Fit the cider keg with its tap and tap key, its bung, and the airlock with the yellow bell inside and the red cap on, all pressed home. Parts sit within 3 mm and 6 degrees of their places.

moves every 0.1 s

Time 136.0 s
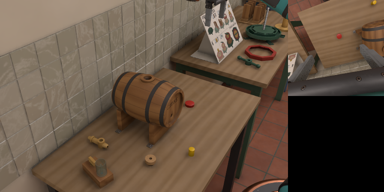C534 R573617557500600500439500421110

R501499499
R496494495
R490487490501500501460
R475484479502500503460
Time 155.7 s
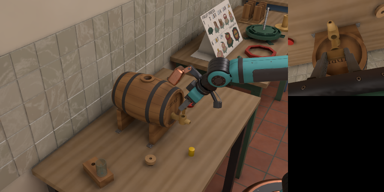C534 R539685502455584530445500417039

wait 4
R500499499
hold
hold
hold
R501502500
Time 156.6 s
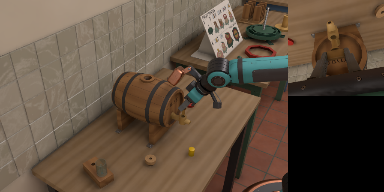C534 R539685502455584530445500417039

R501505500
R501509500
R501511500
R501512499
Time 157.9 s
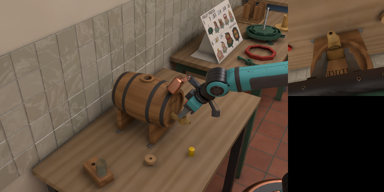C534 R539694502454584531445500417039

R501501500500500500514
R501499500
hold
R501497499
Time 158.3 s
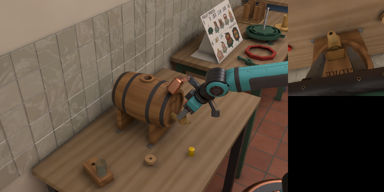C534 R539695502455584531445500417053

hold
hold
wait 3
R502488497
R503477493499500500500
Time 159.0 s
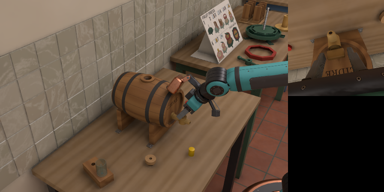C534 R539693501455584530445500417053

R497468481498500498500
R487469467496500495508
R474484453494500490500
R464501444490500485500
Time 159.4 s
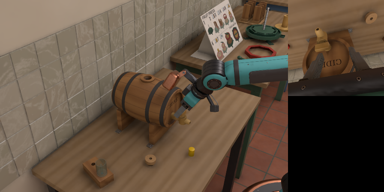C534 R534685491460588527444500417061

R458522443488500481500
R455538447486500478500
R455550455485500477500
R456556462485500478500
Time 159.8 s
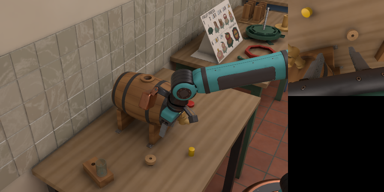C534 R519697474483598512444501417061

R460557470486500481500
R464555476489500485500
R474546483493500491500
R483536490
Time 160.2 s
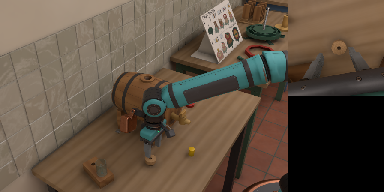C534 R508715466500600501445501417061

R492521495
R498509498499500500500
R500502500
hold
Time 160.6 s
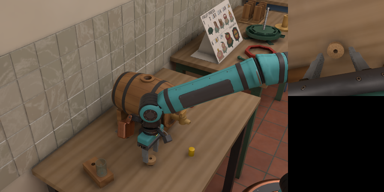C534 R506719466500600500445500417061

hold
hold
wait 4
R502506501
R501513501
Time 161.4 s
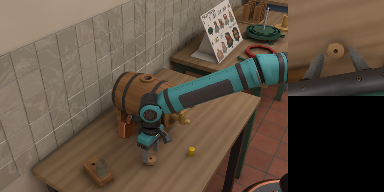C534 R506720466500600500445500417061

R501518501
R501516500
R501509500
hold
